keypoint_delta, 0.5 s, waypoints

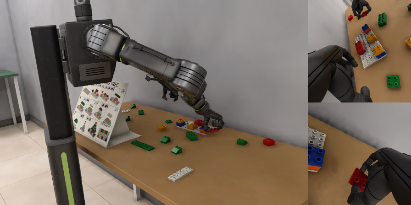R 225 466 1209, 1 100 0, 98 -1 18, 17, tips 14 18 91, 14 58 91, 6 38 52, -8 36 47, -18 35 43. L 56 395 1515, 1 100 0, -75 0 66, 28, tips 13 -11 90, 13 -67 92, 5 -37 63, -8 -34 55, -18 -33 50. Base. Camera 506, -2 25 97, 100 8 0

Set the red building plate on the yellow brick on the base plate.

R432481602513500498478501507t501511496i502488495m500500500r500500500l500500500 L500500500496500503503500497t499500501i500500500m500500499r500500500l500500500 B500500500
